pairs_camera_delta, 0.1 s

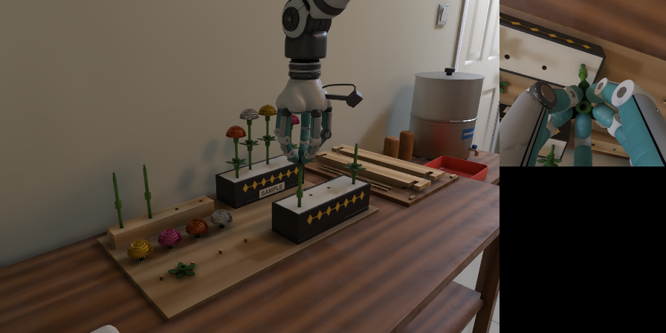R 105 -26 776, 2 94 34, -100 4 -6, 19, tips 0 -14 147, 16 -3 147, 10 17 147, -11 16 147, -19 -5 146. Base. Camera 441, -2 -94 -34

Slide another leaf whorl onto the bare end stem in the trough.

position x=+0 y=+13 z=+5 rotation rx=+0.1 ry=+0.0 rz=+0.0 grip=-15 thumb thumb_x=+0 thumb_y=+15 thumb_z=-9 index index_x=-20 index_y=+5 index_z=-12 middle middle_x=-10 middle_y=-16 middle_z=-11 ring ring_x=+12 ring_y=-17 ring_z=-11 little little_x=+17 little_y=+4 little_z=-10 | base forward=+0 left=+0 turn_left=+0.0
